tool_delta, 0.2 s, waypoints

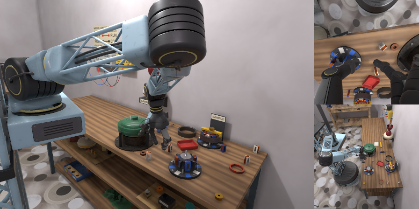R 26 460 856, 12 99 9, -62 0 78, 39, tips 0 -32 176, 30 125 157, 0 30 178, -30 123 159. Base. Camera 583, 1 29 96, 100 -3 0

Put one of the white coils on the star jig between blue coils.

R509517510494488472499t500500500i500500500m500500500r500502498 B500500500
